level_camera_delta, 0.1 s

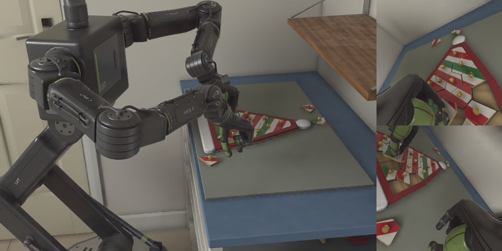R 102 681 1210, 1 100 0, 81 -1 59, 12, tips 15 28 124, 15 66 126, 7 43 74, -10 40 66, -21 39 59. L 101 686 1455, -1 100 0, -79 -1 -61, 1, tips 15 -35 124, 16 -56 126, 7 -45 63, -10 -43 56, -22 -42 51. Base. Camera 757, -2 44 90, 100 4 0

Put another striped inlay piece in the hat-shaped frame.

R496499484500502500499t500499500i500500500m500500500r500500500l500500500 L493510490500499501499t503486496i502514494m500500500r500500500l501500500 B500500500
